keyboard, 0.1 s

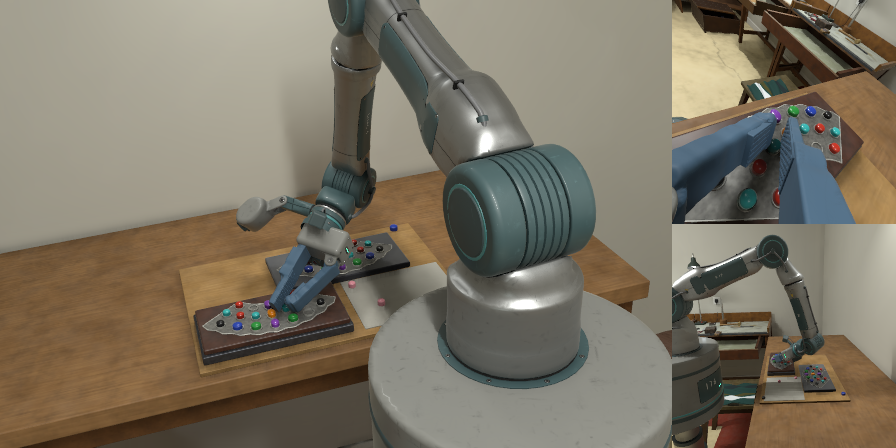R -143 699 1061, -49 49 -72, -85 -11 51, 11. Base. Camera 755, -4 47 88, 100 8 0

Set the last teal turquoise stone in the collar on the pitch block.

> z10
